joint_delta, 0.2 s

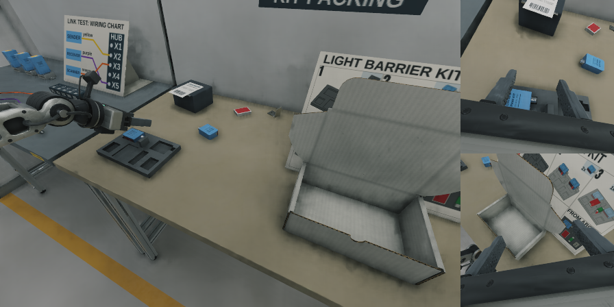R joints -15 70 68 135 -75 92 -8, 318 -330 270, 66 34 -67, 61 -76 21, 110. L joints 58 76 -65 96 -97 29 -1, 570 375 80, 78 -28 -57, -34 -94 0, 66. Torso joints 366. Base. Head 10 42. Camera 122 15 396, 73 13 -67, 17 -98 0

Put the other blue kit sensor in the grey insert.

R500499500500500500500500 L528443480504436518554506 B500500500
